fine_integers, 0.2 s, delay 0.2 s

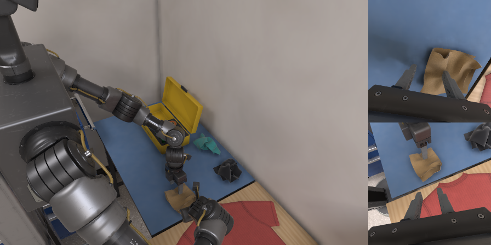R 434 -219 140, 18 50 -85, 97 -20 9, 34. L 477 -20 28, 0 -7 -100, 5 -100 7, 60. Base. Camera 88 -672 1072, 41 64 -65, 85 -52 3
43384,-21921,13955,-21343,-17793,-6937,3449,47685,-1983,2789,30721,780,-85,6040,0,0,0

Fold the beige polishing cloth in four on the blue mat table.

43377,-21861,13977,-21342,-17797,-6939,3449,47631,-1947,1206,30704,767,30,6040,1,1,3
